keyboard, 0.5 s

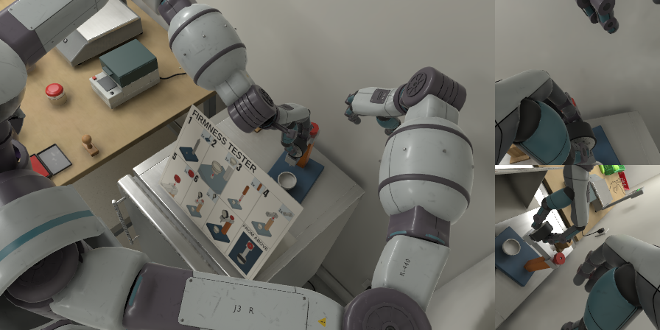R 359 781 641, 36 89 27, -79 14 60, 60, tips 21 18 153, 30 98 154, 5 99 154. L 194 909 659, 25 96 -13, -57 3 -82, 19, tips 21 -38 153, 29 -78 154, 6 -78 154. Base. Camera 1150, 6 84 54, 100 -7 0

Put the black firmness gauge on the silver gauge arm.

L> a3 r8 w2 z21 thumb 0 18 1 index 0 -15 1 middle 0 -14 1
